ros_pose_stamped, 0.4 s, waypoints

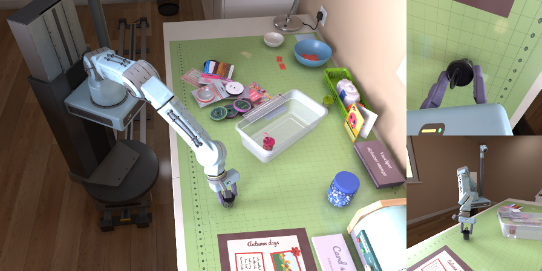R 714 -285 51, 33 -22 -92, -55 -84 1, 47. Base. Camera 925 -927 1141, -27 61 -75, 92 40 0
pose: {position: {x: 0.7138, y: -0.2850, z: 0.0513}, orientation: {x: 0.939, y: -0.279, z: 0.192, w: 0.060}}
gripper: {position: 0.0475}
base: {forward: 0.0000, left: 0.0000, turn_left: 0.000}

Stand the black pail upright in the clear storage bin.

pose: {position: {x: 0.7138, y: -0.2856, z: 0.0520}, orientation: {x: 0.939, y: -0.280, z: 0.190, w: 0.057}}
gripper: {position: 0.0374}
base: {forward: -0.0001, left: 0.0001, turn_left: 0.000}
